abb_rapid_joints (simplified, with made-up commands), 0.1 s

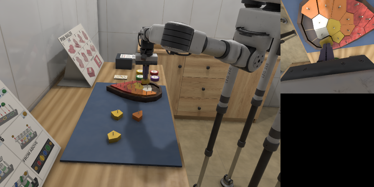R joints -7 106 96 114 78 78 5, 525 -345 87, -1 0 -100, 94 -34 -1, 1. Torso joints 644. Base. Camera 967 584 531, -36 -80 -47, -92 39 5
MoveAbsJ [-6.6,105.7,96.3,114.4,77.5,77.8,4.5], v10, fine, tool0;
g_MoveTo 1.2;
Set_torso [643.7];
Set_base [0.0,0.0,0.0];

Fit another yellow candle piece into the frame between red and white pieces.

MoveAbsJ [-6.5,105.6,96.6,114.6,77.8,77.5,4.3], v20, fine, tool0;
g_MoveTo 0.0;
